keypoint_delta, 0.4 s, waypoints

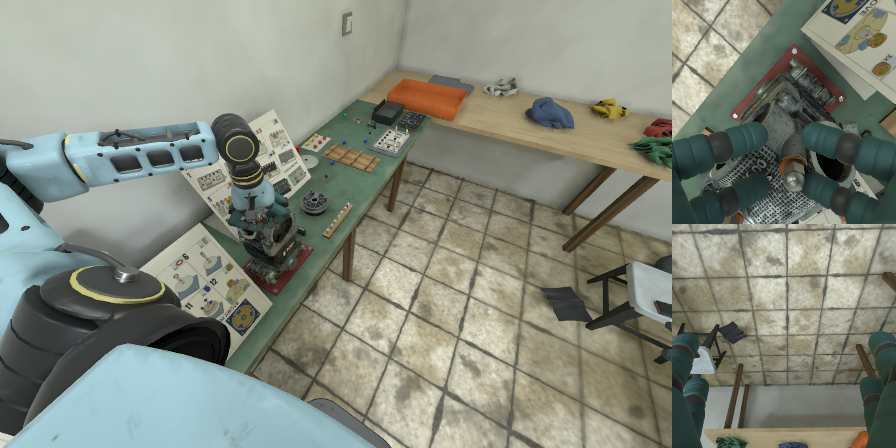R 482 327 58, 17 94 29, -85 0 52, 112, tips 19 -66 131, 19 66 131, -19 66 131, -19 -66 131. L -170 443 385, 0 100 0, -98 0 -21, 18, tips 19 17 109, 19 -17 109, -19 -17 109, -19 19 110. Base. Head 31 49. Camera 1465, 0 75 66, 100 0 0

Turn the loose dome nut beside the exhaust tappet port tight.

R500501499501498502501499502t500500500i500500500m500500500r500500500 L488501487502499502494500500t500500500i500500500m500500501r500497499 B500500500
